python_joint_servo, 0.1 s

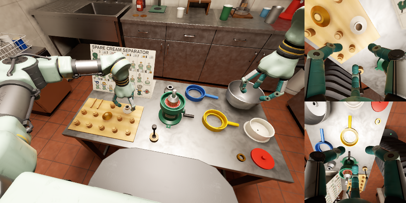R joints 109 50 -99 97 -116 115 35, 503 -300 1070, 0 0 -100, -89 45 0, 54, tips 0 -35 147, 30 17 147, -30 17 146. L joints 84 43 -96 104 -126 97 21, 489 218 888, 0 -1 -100, 98 -19 0, 67, tips 0 41 147, 36 -21 147, -36 -20 146. Torso joints 381. Base. Head 11 50. Camera 102 14 1411, 63 12 -77, 19 -98 0
right.servo_j([1.898, 0.880, -1.730, 1.694, -2.018, 2.000, 0.610])
right.gripper.move(0.054)
right.move_thumb(0.000, -0.035, 0.147)
right.move_index(0.030, 0.017, 0.147)
right.move_middle(-0.030, 0.017, 0.146)
left.servo_j([1.463, 0.755, -1.670, 1.807, -2.207, 1.697, 0.360])
left.gripper.move(0.067)
left.move_thumb(0.000, 0.041, 0.147)
left.move_index(0.036, -0.021, 0.147)
left.move_middle(-0.036, -0.020, 0.146)
torso.move(0.381)
base.move(0.000, 0.000, 0.000)
head.move(0.187, 0.874)

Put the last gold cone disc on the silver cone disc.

left.servo_j([1.413, 0.898, -1.693, 1.827, -2.220, 1.621, 0.273])
left.move_thumb(0.000, 0.042, 0.147)
left.move_index(0.035, -0.021, 0.147)
left.move_middle(-0.035, -0.020, 0.147)
